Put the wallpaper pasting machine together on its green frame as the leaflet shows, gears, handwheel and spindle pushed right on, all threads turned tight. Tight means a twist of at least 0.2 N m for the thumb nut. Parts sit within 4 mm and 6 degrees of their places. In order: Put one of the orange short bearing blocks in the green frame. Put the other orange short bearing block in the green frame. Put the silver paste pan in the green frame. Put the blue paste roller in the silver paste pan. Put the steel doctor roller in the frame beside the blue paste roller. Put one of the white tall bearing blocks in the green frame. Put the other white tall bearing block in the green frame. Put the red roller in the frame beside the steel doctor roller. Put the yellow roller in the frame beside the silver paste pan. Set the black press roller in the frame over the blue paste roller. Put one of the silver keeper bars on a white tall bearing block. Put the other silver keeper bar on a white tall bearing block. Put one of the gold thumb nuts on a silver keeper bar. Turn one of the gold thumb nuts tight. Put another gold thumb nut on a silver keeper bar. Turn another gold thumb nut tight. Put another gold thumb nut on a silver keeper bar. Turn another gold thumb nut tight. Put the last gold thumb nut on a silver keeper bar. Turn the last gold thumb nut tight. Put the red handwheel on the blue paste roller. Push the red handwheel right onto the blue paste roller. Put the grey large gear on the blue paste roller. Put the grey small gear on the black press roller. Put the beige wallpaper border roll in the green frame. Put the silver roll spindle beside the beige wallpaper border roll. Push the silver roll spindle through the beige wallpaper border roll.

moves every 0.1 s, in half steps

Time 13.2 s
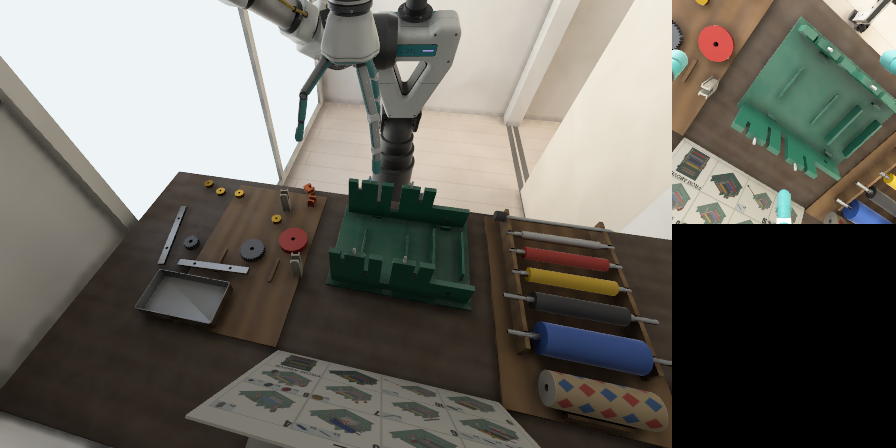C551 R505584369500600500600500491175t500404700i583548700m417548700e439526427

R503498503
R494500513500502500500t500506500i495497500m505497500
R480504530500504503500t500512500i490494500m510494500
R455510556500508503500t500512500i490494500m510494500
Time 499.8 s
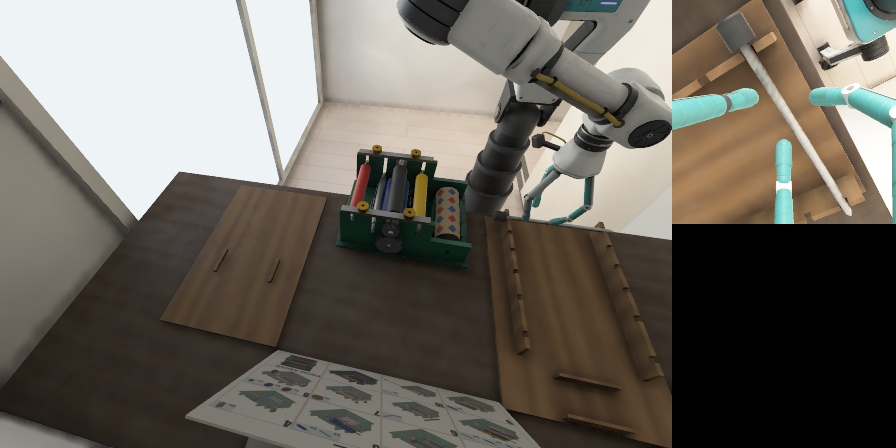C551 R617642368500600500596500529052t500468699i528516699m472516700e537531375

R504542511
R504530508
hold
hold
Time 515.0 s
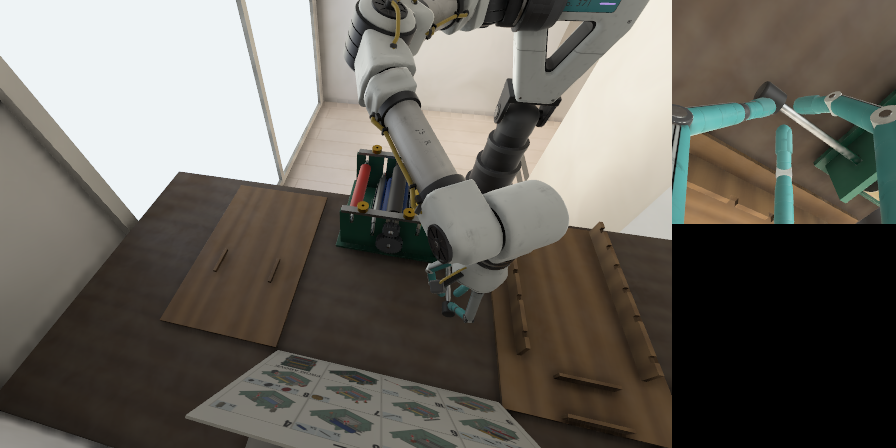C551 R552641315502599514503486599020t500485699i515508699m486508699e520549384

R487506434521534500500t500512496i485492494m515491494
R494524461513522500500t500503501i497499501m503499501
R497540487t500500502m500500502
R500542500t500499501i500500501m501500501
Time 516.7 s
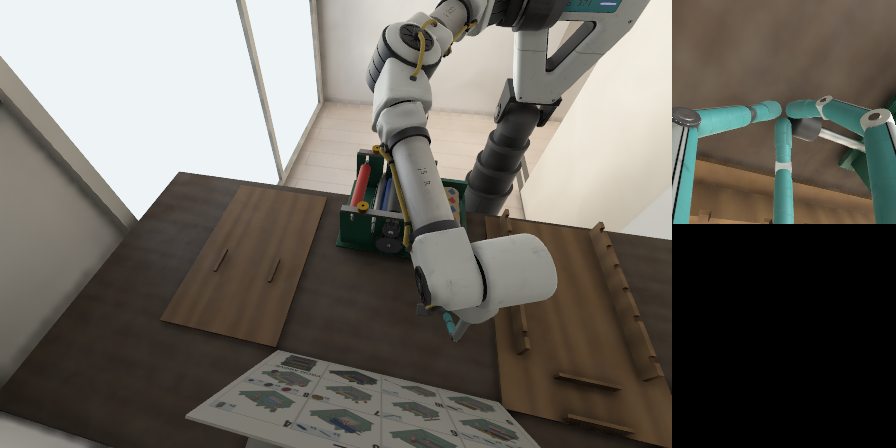C551 R552648313506597525523474594006t500490699i508504699m492504699e526555379

R523498582
R521500583
R519498576
R517498567m500501500
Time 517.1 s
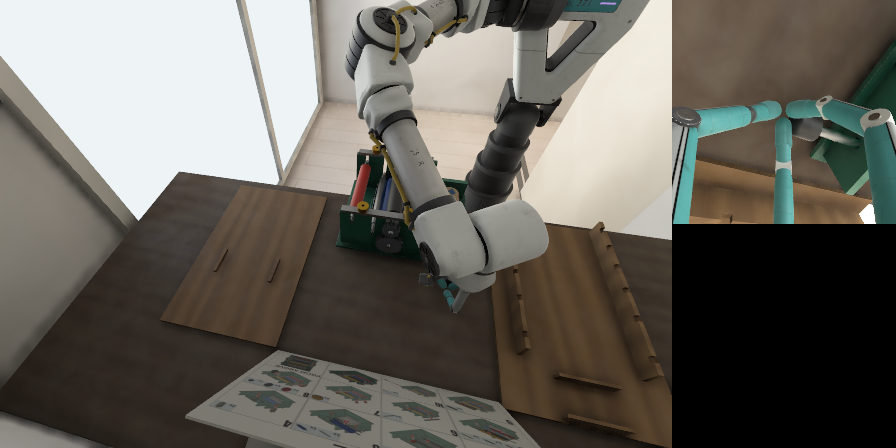C551 R555648325506597525522475594006t500490699i508504699m492504700e517552386

R512498544m500501500
hold
hold
hold
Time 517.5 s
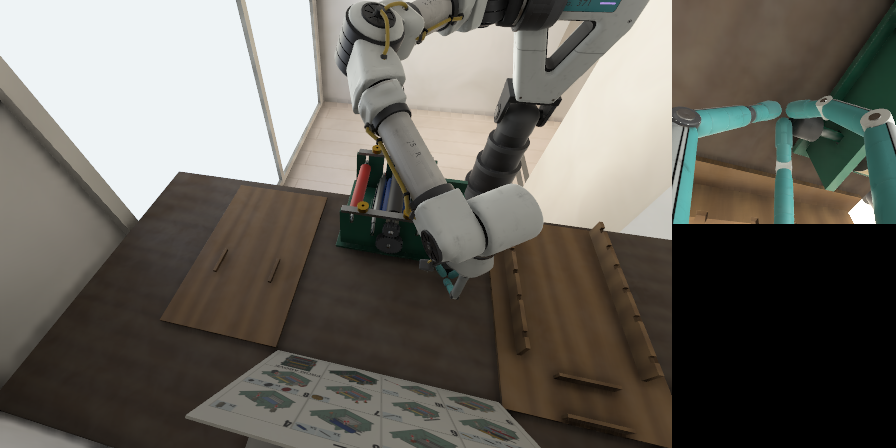C551 R556648331506597525522474594006t500490699i508505699m492505700e514551389

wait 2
R503498505
R505498509
R507498514
R506498515
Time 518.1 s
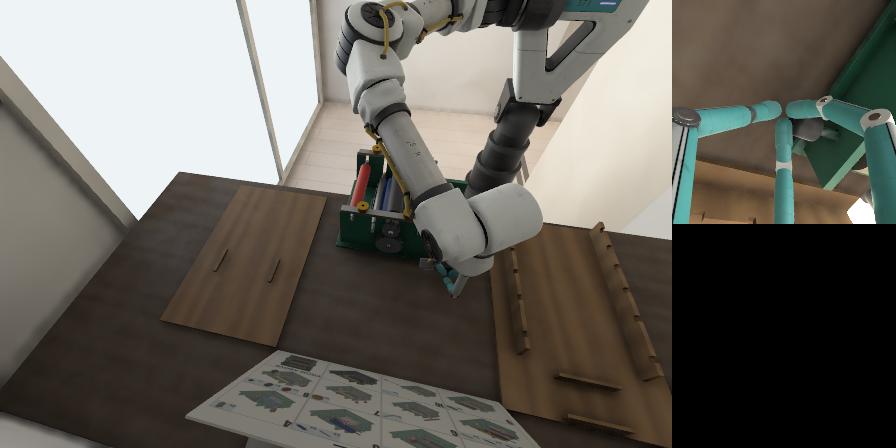C551 R556648331506597525522474594006t500490699i508505699m492505700e514551390

R506498515
R506498515
R506498515
R506496515
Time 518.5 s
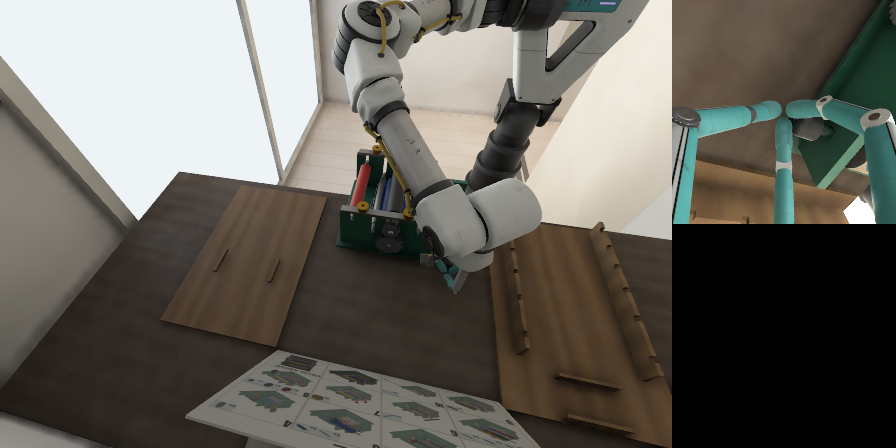C551 R557648334506597525522474594006t500490699i508504699m492504700e513551391

R506496515
R504498517
R506498515
R506498515
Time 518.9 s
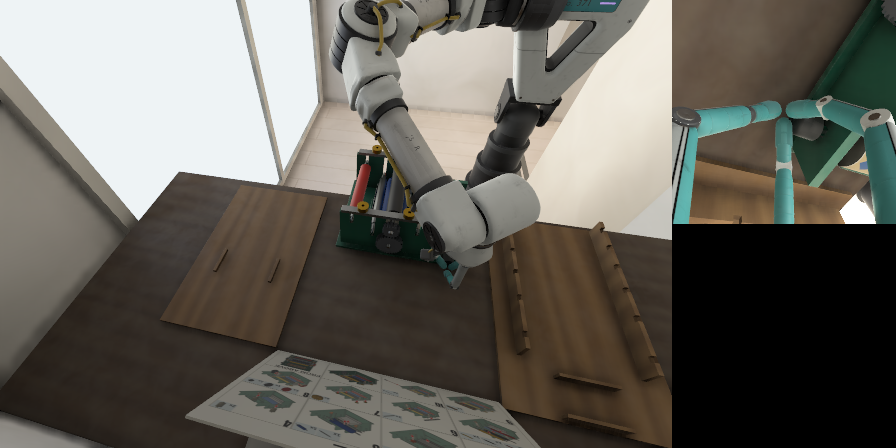C551 R558648336506597525522474594006t500490699i508504699m492505700e512551392

R506498515
R506498515
R506498515
R506498515
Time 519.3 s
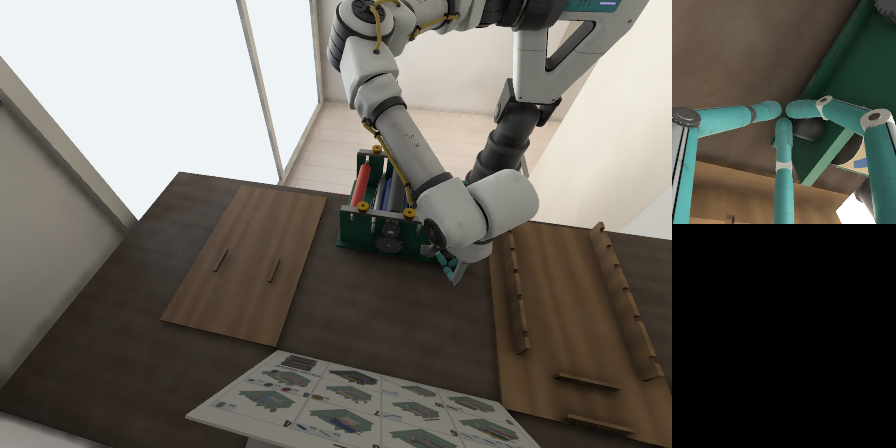C551 R558649338506597525522474594006t500490699i508504699m492504700e511550393

hold
Ri500502501
hold
Ri500504501m500504500
R503498505i501505501m500505500
Rm499505501
R503488500i501506501m499506501
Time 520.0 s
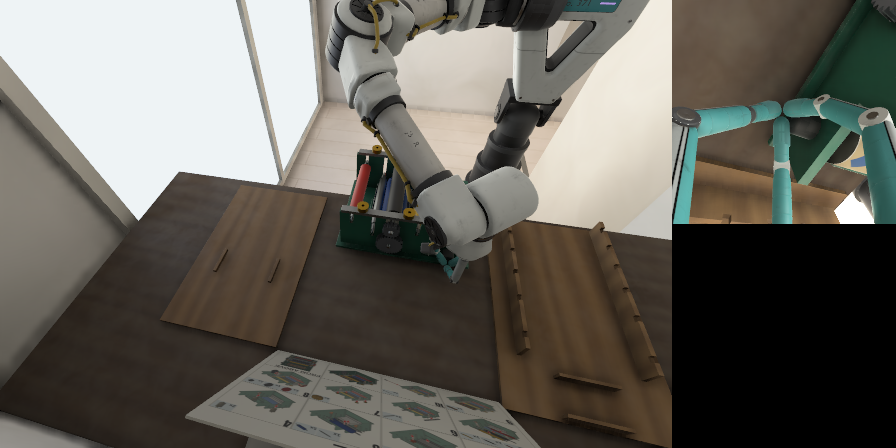C551 R558648339506597525522474594005t500490699i508502699m492502699e510550394

R501474493i501506502
R498450480i501507502m500507501
R496428468m500505501
R494408464i500501500m500500501e512460492
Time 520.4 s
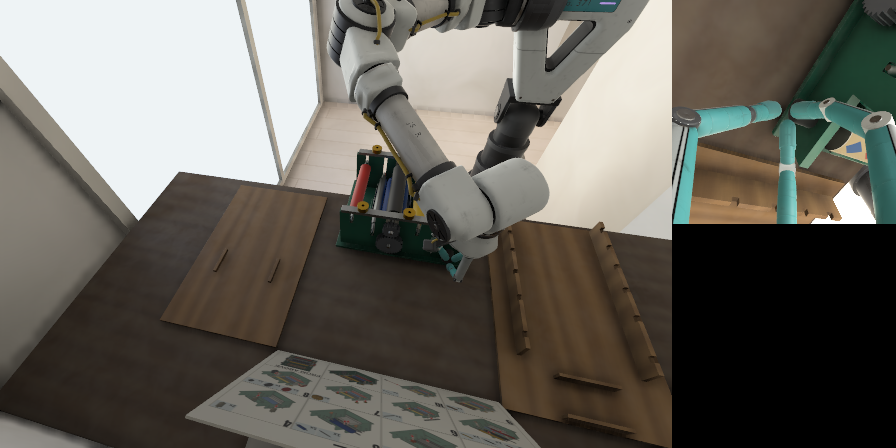C551 R558642336506597525522474594010t500490699i508509701m492509700e511548393

R494390469i500497499m500497500
R499378483i500496499m500496499
R501374493
R501388498
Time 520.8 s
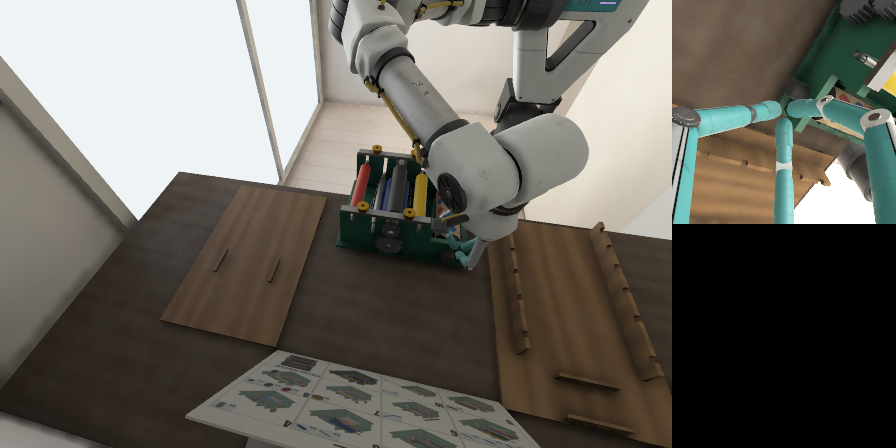C551 R557622332506597525522474594007t500490699i509505700m492505699e512540393

R502412501
R503440503
hold
hold
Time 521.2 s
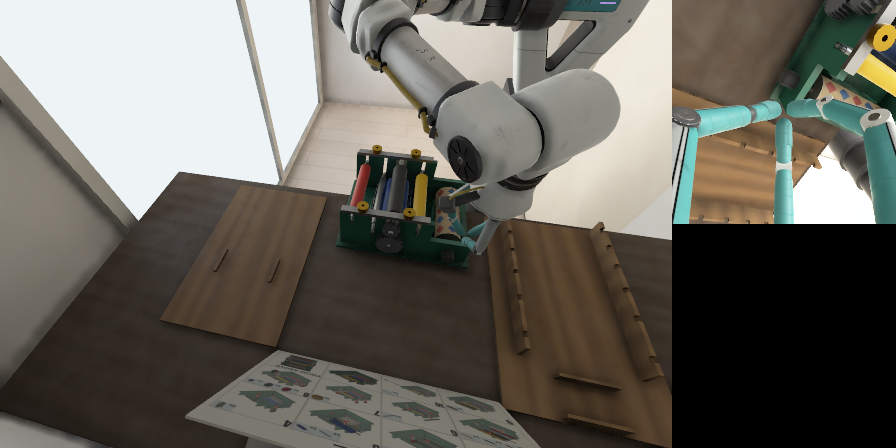C551 R557613332506597525522474594007t500490699i509505700m492505699e512535394

hold
hold
hold
B494494500
B484484500
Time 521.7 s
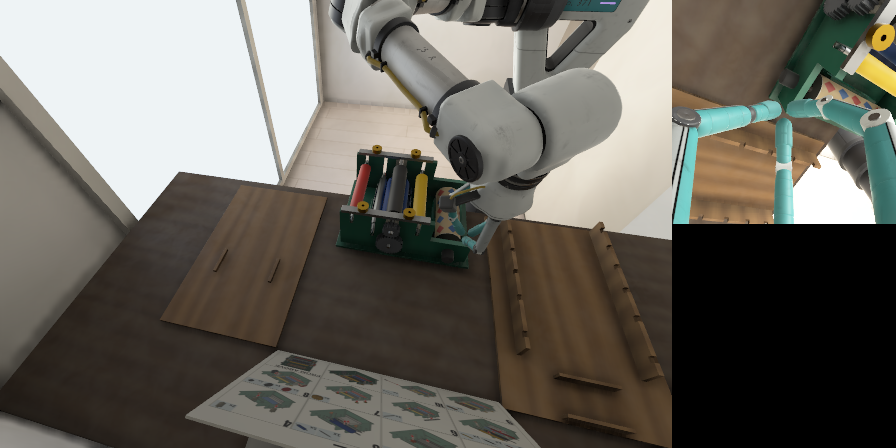C551 R557613332506597525522474594007t500490699i509505700m492505699e512535395

B474472501
R492496509 B466464500
B461459500
B460458500
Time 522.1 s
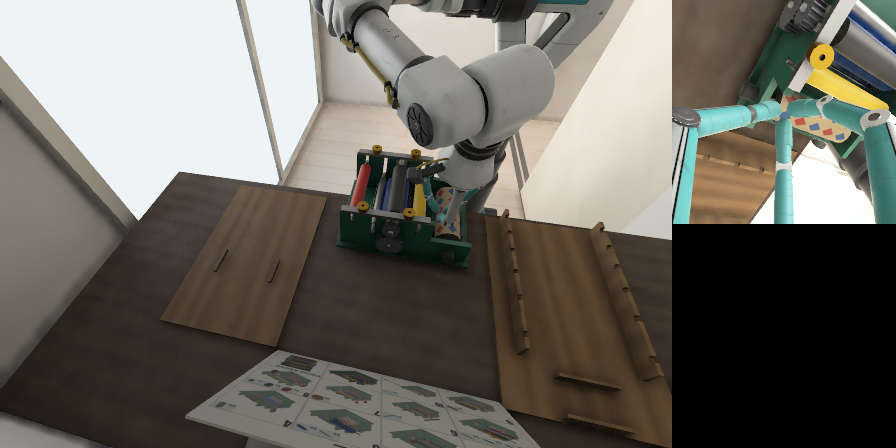C551 R546612349506597525522474594007t500490699i509505700m492505699e501535411

B463461501
B468469500
B477479500
B488489500
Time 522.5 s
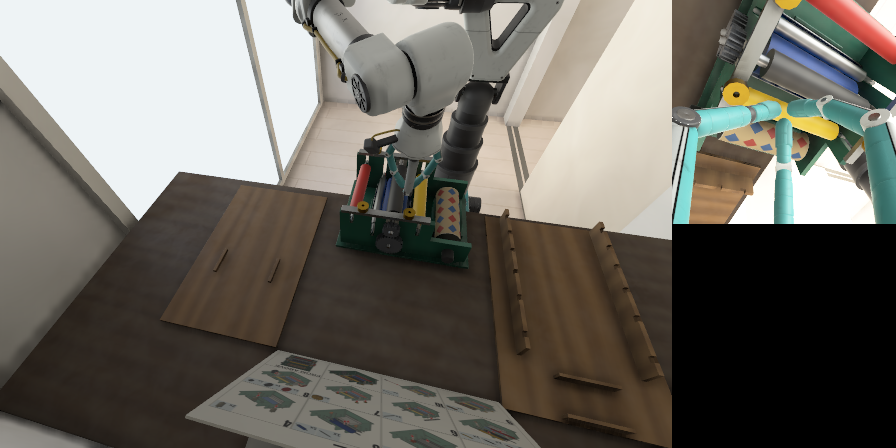C551 R534613366507597525522474594007t500490699i509505700m492505699e491535427

hold
hold
hold
R499496504
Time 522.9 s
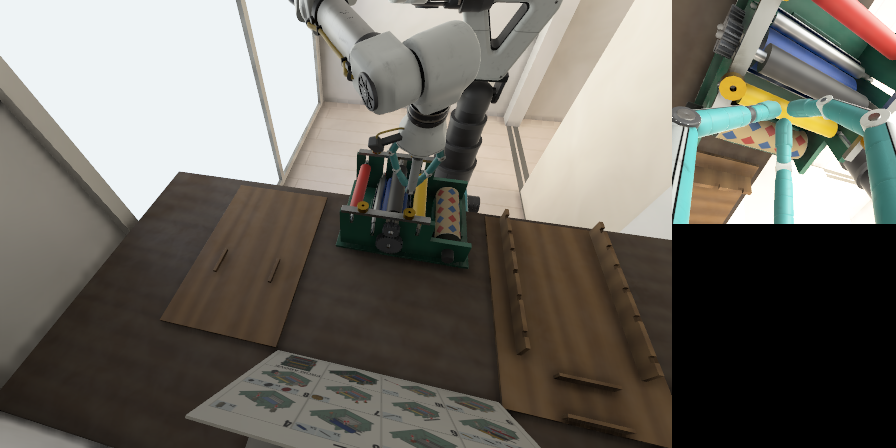C551 R536612366506597525522474594007t500490699i509505700m492505699e492535427

hold
hold
hold
hold
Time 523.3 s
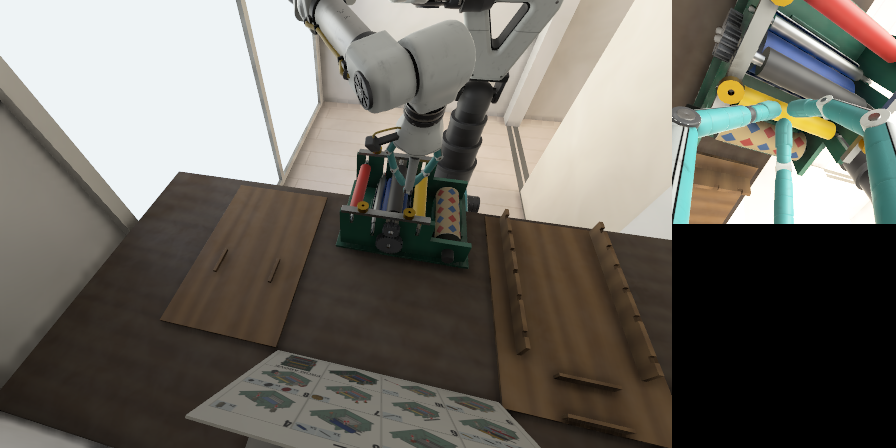C551 R535613366506597525522474594007t500490699i509505700m492505699e490535428

hold
R509500523497486497500
R517502548495470496500
R527506586491446492500
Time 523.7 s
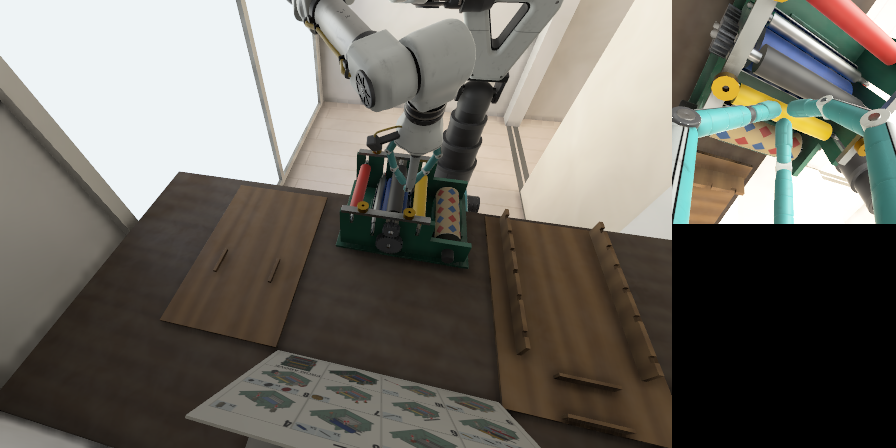C551 R535613369505597525516475595007t500490699i509505700m492505699e489535429

R534508615489426488500
R540510638486412486500
R543512651484404484500e440514590
R544512649484404484500e448512587
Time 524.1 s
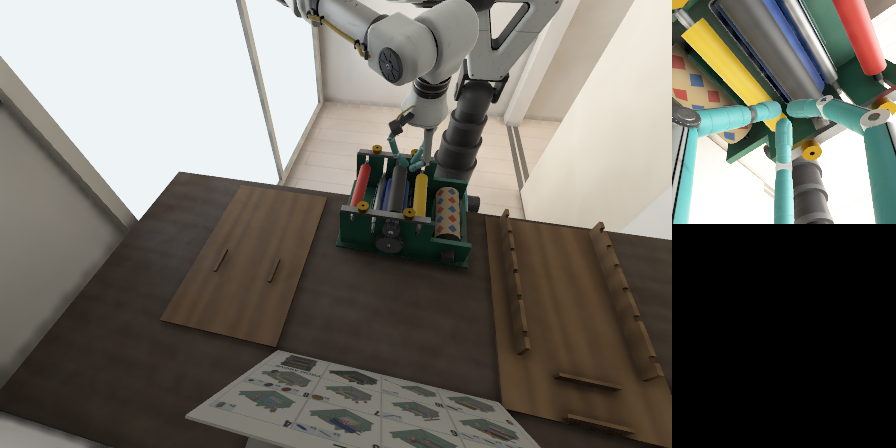C551 R541615388502598519472483594007t500490699i509505700m492505699e480537441

R542510640487410484500
R536508616490426487500
R526506587493444489500
R517504551497468495500
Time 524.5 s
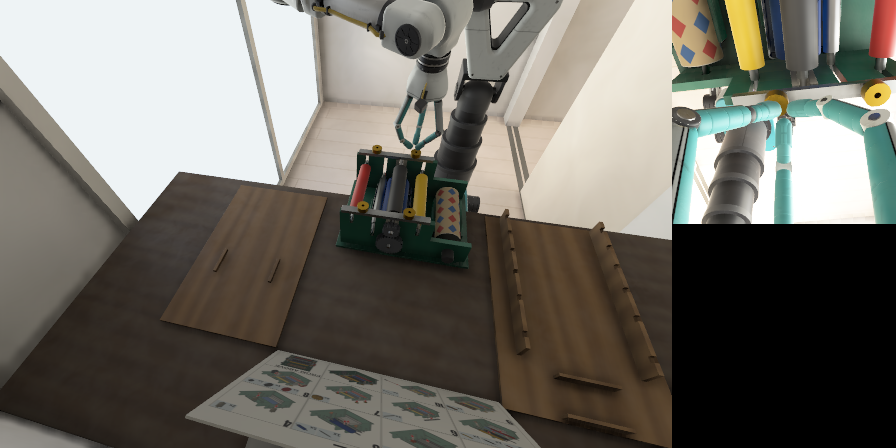C551 R546617408502599512432493573007t500490699i509505700m492505699e474538452

R511500525500484497500
hold
R503498503
hold
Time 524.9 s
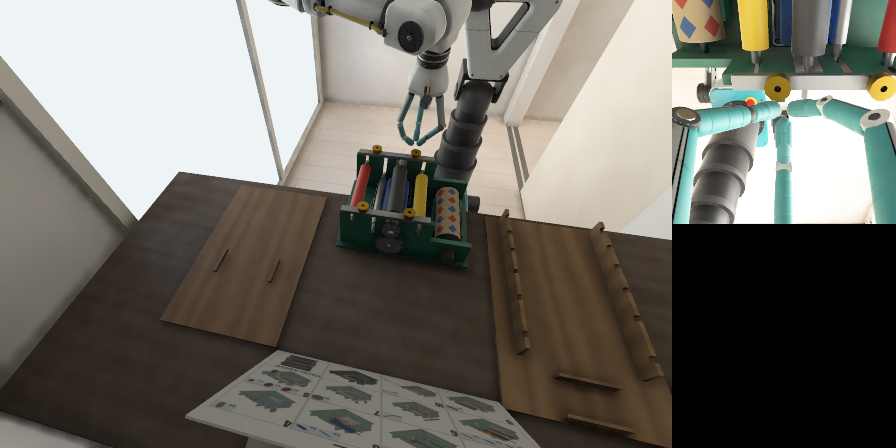C551 R547617411503599512427494568007t500490699i509505700m492505699e474539453

hold
Rt500484501i514508500m499501501
Rt500475504i521512503m499501500
Rt500473504i524514504
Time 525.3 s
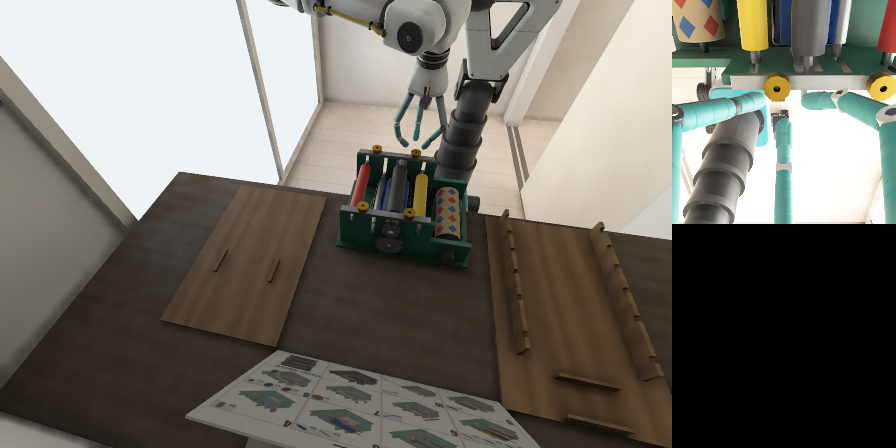C551 R547617411503599512427494568034t500470702i525514702m491505699e474539453

Rt500474502i524514502
Rt500478499i521512499
Rt500480497i518511497
Rt500482497i517510497
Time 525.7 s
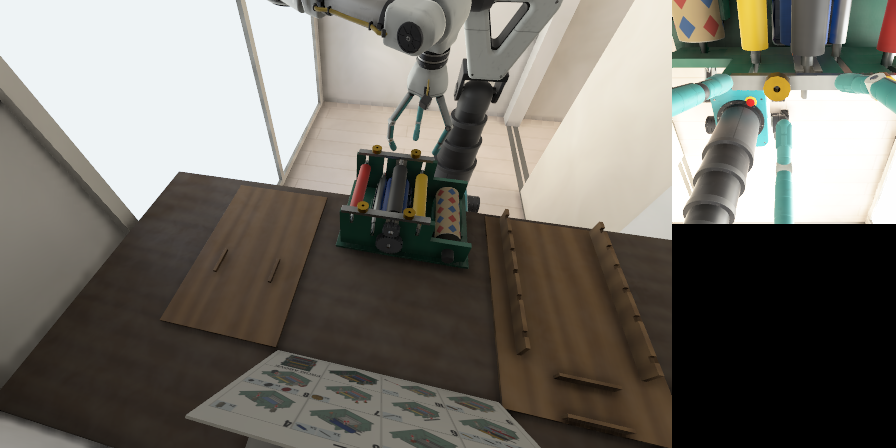C551 R547617411503599512427494568075t500440701i552530701m491505699e474539453

Rt500488498
hold
hold
hold
R502514501
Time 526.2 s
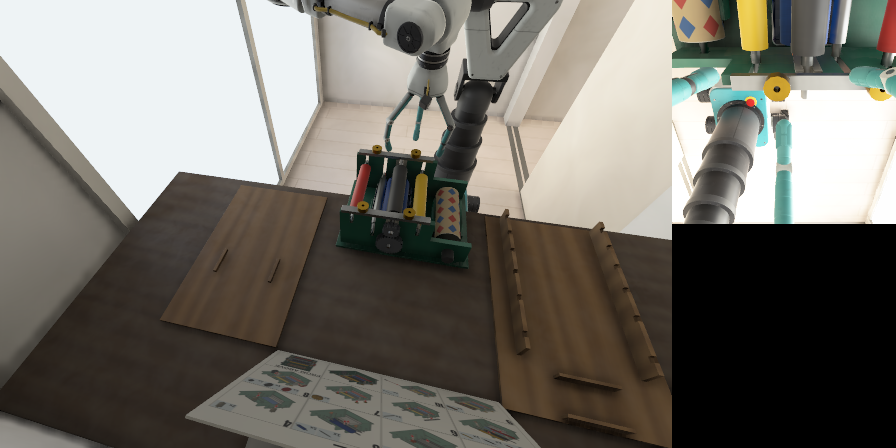C551 R547617411503599512427494568087t500431700i560535700m491505699e474539453

R502532501
R502550501
R502556501
R503556500
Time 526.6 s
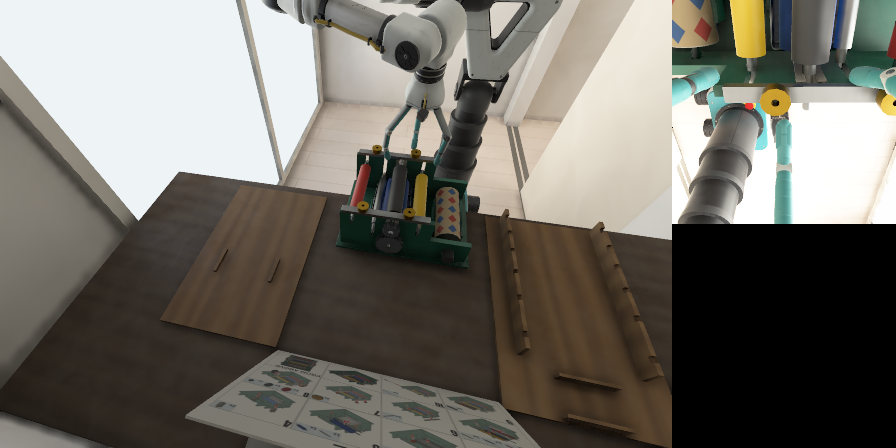C551 R547624411503599512427494568087t500431700i560535700m491505699e473542453

R503550500e497516500
R503546500
R502538501
R503524503
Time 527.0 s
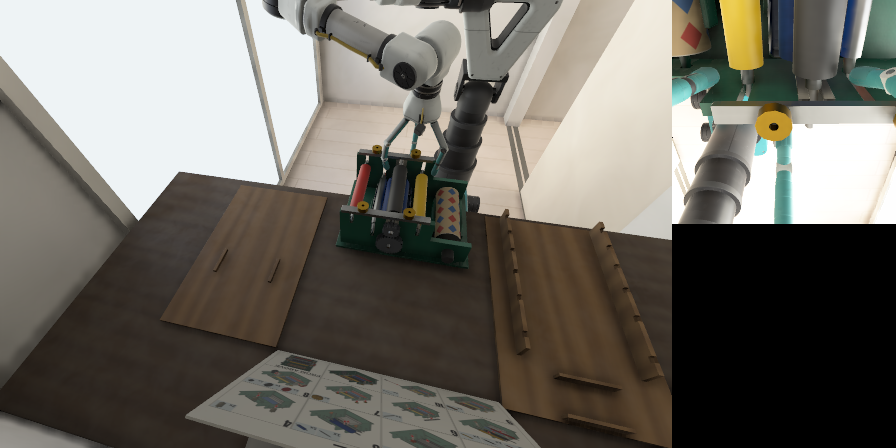C551 R547633410503599512427494568087t500431700i560535700m491505699e474545451

hold
hold
hold
hold
Rt500517499i484491499m519489490
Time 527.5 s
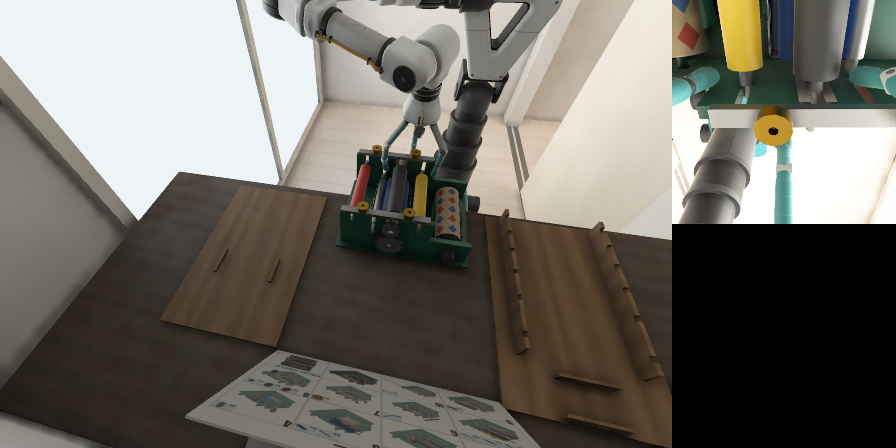C551 R547634411503599512427494568085t500432700i560534700m491505699e474545451

hold
Rt500513500i488493500m516491491
Rt500506500i494497500m512493490
R502498501t500508501i492497501m515491489
Rt500511501i490497501
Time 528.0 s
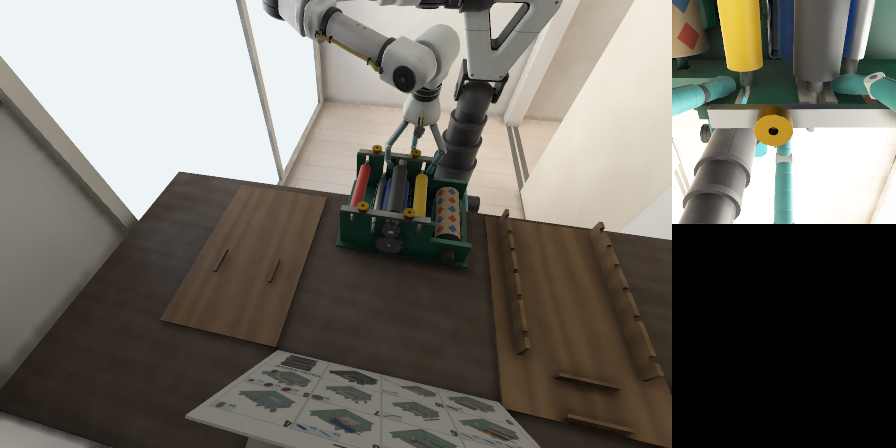C551 R547634411503599512427494568063t500446699i547525699m505497691e474545451

Rt500513500i488498500
Rt500514499i487499499
Rt500514498i487500498
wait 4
R503496503
R503494503
R502492501
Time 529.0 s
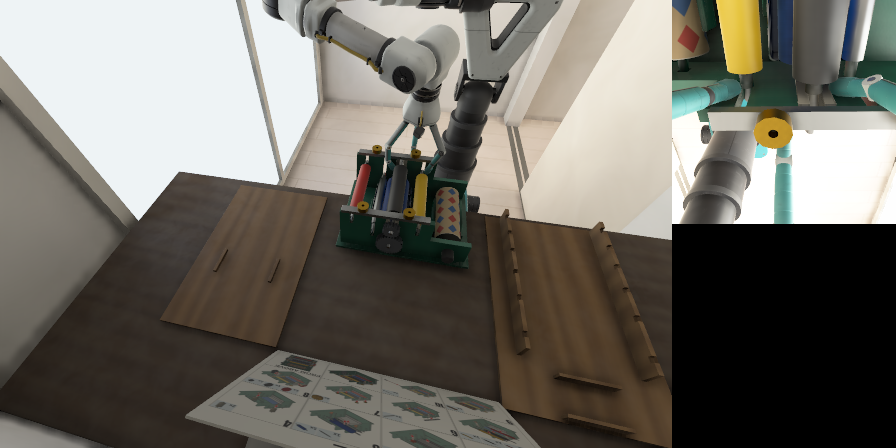C551 R547634410503599512428494569056t500451699i544525699m503498691e474545451

R501490498
R501488496
R501486493
R499486492
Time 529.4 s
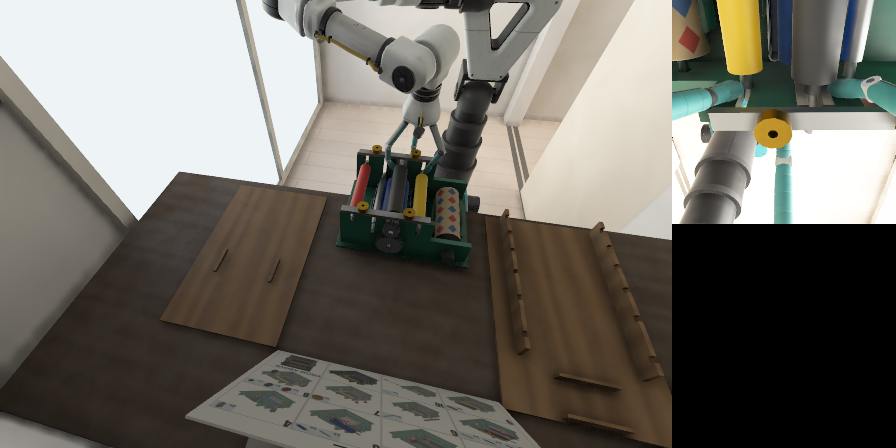C551 R547633410503599512427494569052t500454699i542525699m502499693e474545451

R501486490
R500486487
R500488484t500484501i508500501
R500490484t500472501i512500501
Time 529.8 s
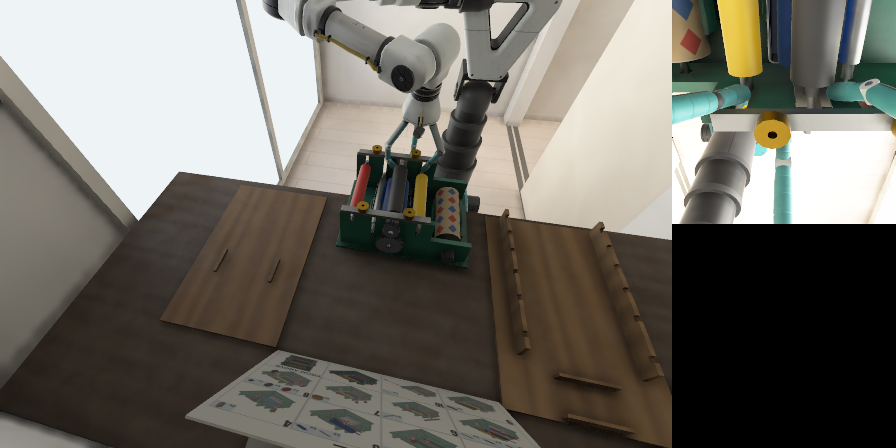C551 R546632409503599513427493568049t500456699i540526699m499500694e474545451

R500490484t500470499i516500501
Rt500498500i504500500
Rt500513500i495500499
Rt500516500i492500499
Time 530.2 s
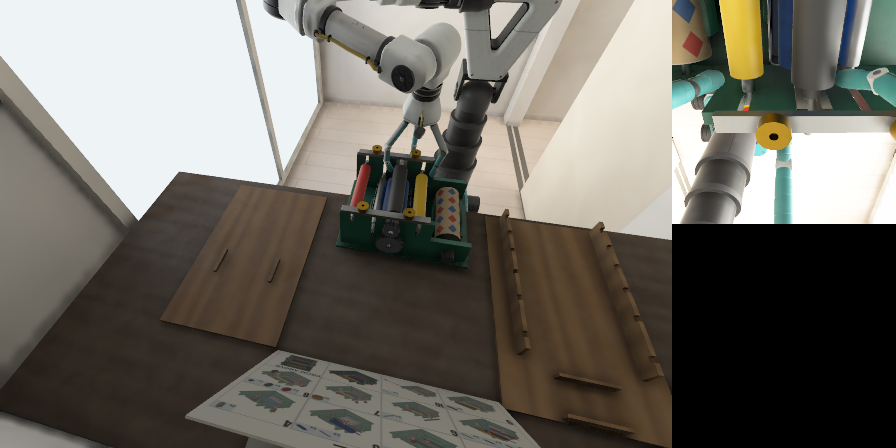C551 R546632408503599513427493568068t500440700i550526700m497501695e474545450

Rt500508500i494500500
R503498500500500500500t500503500i493499500
Ri491497500
Rt500501500
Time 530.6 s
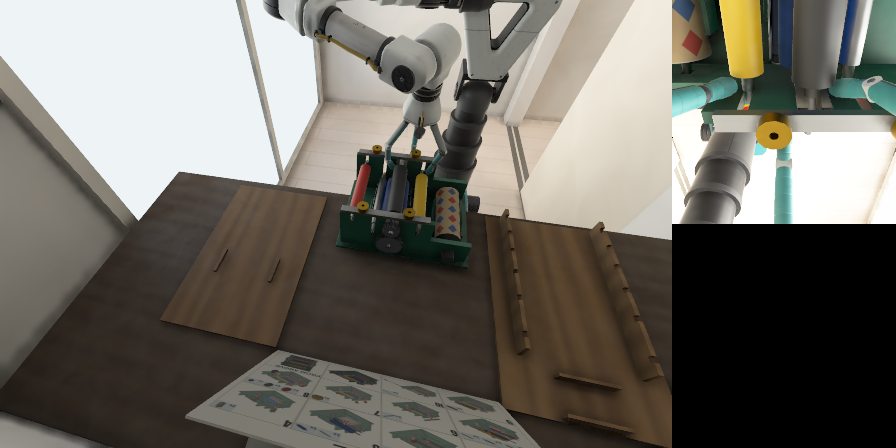C551 R547632409503599513427493568056t500448699i541525699m499501694e474545450

Ri501500500
Ri505501500
Ri508502500
R499494492i505501500
R499492486497502500500i500501500
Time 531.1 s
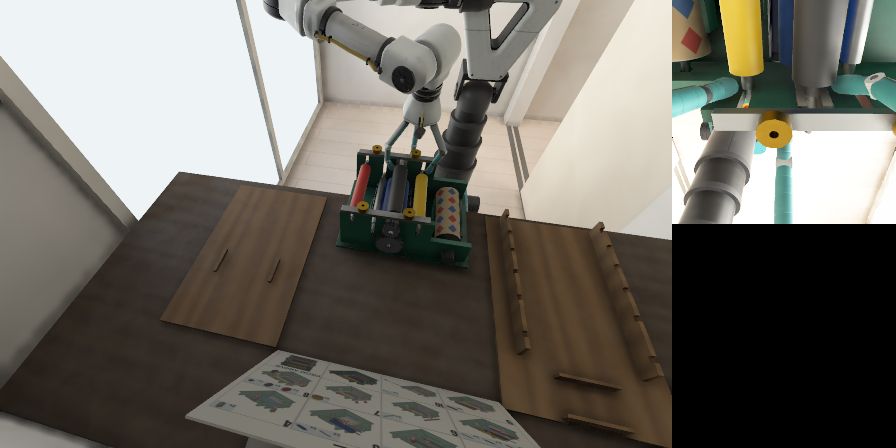C551 R547632409503599514427493568058t500448699i547526699m500500694e474545450

R499490483i497499500
R498488480494502500500
R498490480
R499490483i499499500
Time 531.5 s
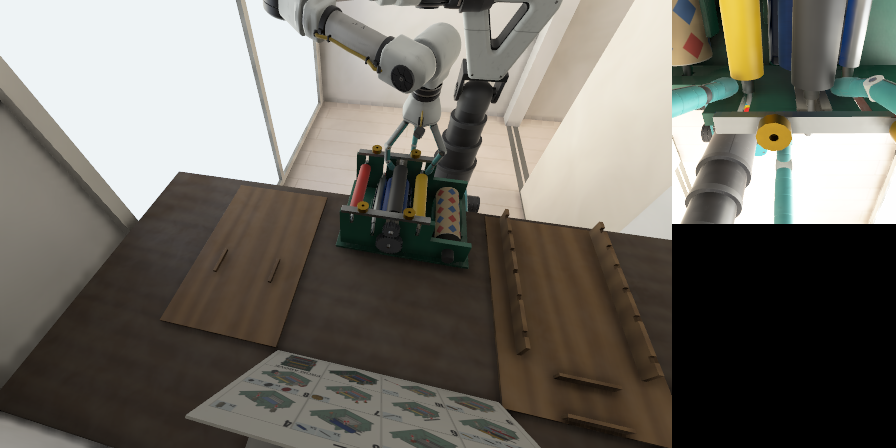C551 R546632408503599513427493568059t500448699i544527700m496502696e474545450

Ri500498500
Ri501497500
Ri502495500
Ri503495500
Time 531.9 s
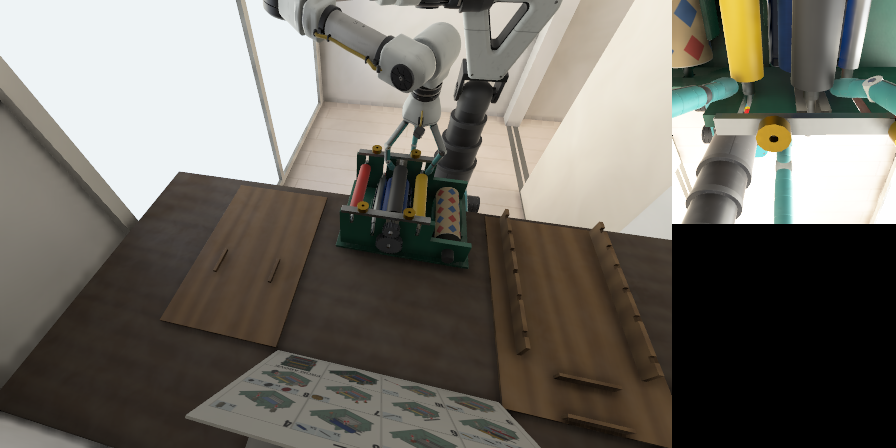C551 R546632408503599512427494569060t500448699i544526700m495503696e474545450

Ri503494499
hold
Ri502496499
Ri501497500
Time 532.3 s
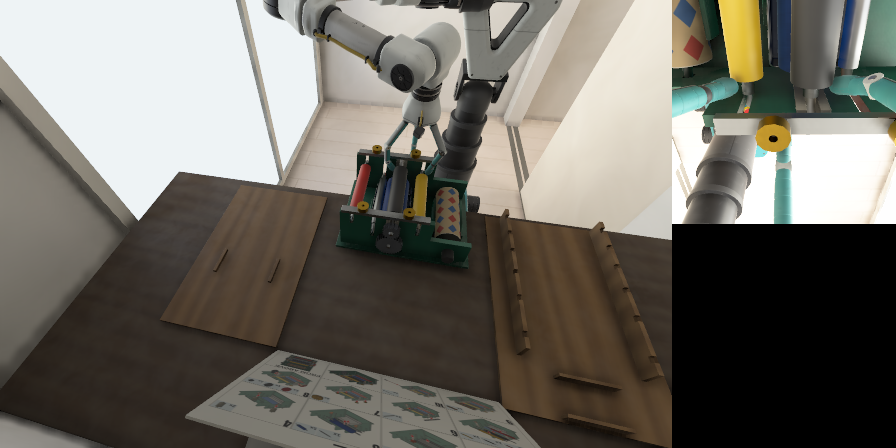C551 R546632408503599512428494569060t500448699i545525699m495503696e474545450

Ri500498501
R501492490493500502500i499499502
R501492490487500503500i499499502
R502490491481500505500i498500501
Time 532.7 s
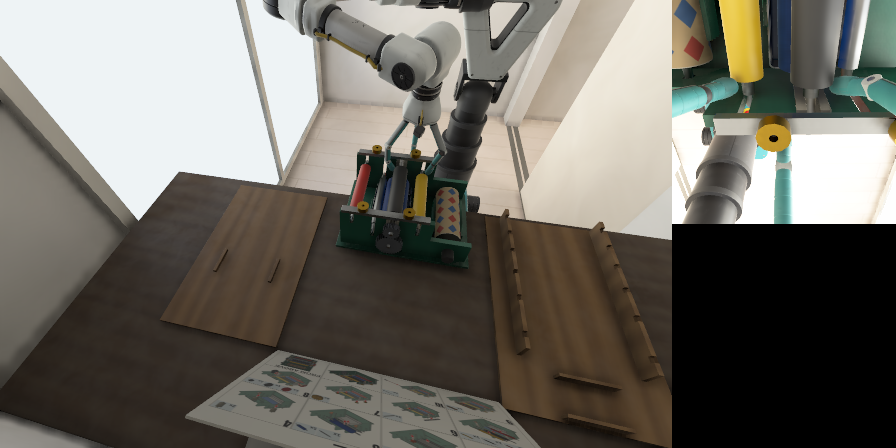C551 R546632408502599510428494569060t500448699i545526701m495503696e474545451

R501490493474500507500i498500499
R501490493469500508500i499499498
R502490491467500509500i500499497
R501490490468500507500i502499497
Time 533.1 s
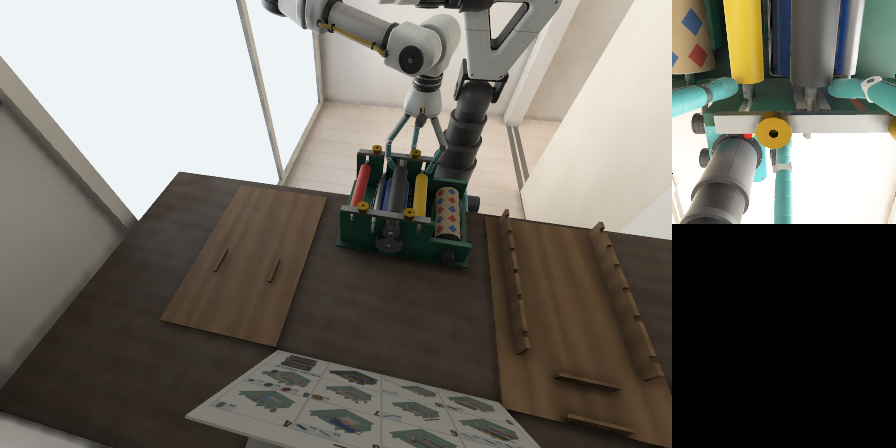C551 R546632407499600499428500569060t500448699i543526699m494503696e472544454

R500490487471500507500i504499498
R499488483476500506500i504500501
R498488480483500504500i501501502
R497488479i499501502
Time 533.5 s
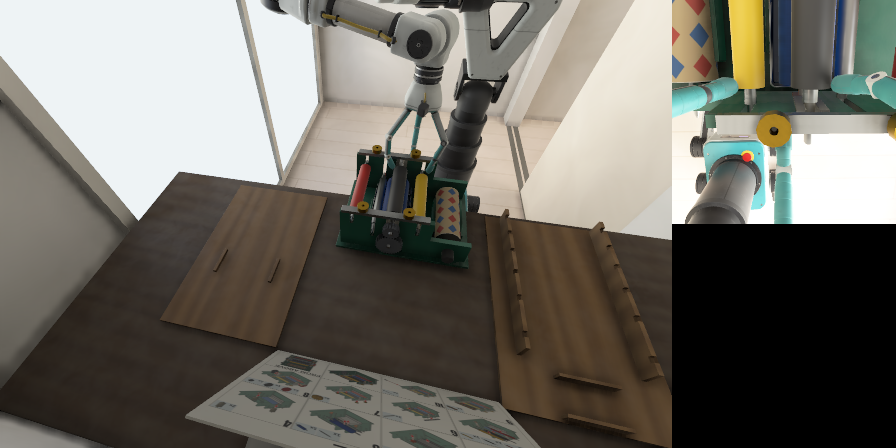C551 R546631406496599484427508568065t500448699i547525698m490506697e472544457

R497490479i498500501
R497492479494500500500
R498492480
hold
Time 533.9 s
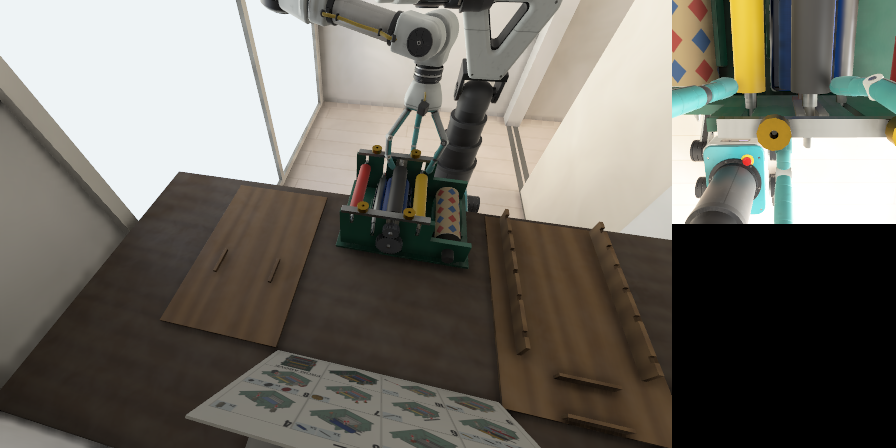C551 R546631406496598483427509568066t500448699i545525699m487507698e471544457

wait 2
R497490485
R497488485
R497486485
R500486484
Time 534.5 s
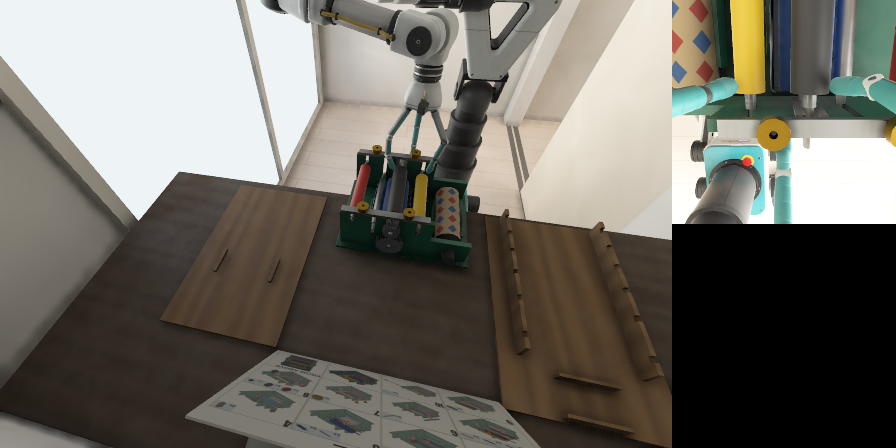C551 R545630405496598483427509568067t500448699i545525699m486508699e471544457

R500484484
hold
R499484486
hold
